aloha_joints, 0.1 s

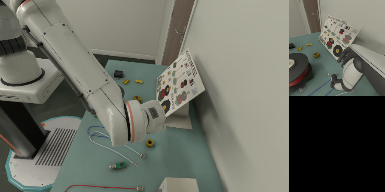R joints 35 47 77 22 87 -105, 629 -182 125, -25 40 -88, 84 54 0, 35, tips 22 27 163, 22 106 164, 9 62 105, -14 57 94, -30 56 85. Torso joints 534. Base. Camera 610 -549 574, 6 75 -66, 99 2 11
[0.612, 0.814, 1.339, 0.379, 1.524, -1.826, 0.26, 0.022, 0.027, 0.163, 0.022, 0.106, 0.164, 0.009, 0.062, 0.105, -0.014, 0.057, 0.094, -0.030, 0.056, 0.085, 0.534, 0.000, 0.000, 0.000]

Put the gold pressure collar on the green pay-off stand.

[0.627, 0.943, 1.186, 0.404, 1.488, -1.774, 0.26, 0.022, 0.027, 0.163, 0.022, 0.106, 0.164, 0.009, 0.062, 0.105, -0.014, 0.057, 0.094, -0.030, 0.056, 0.085, 0.534, 0.000, 0.000, 0.000]
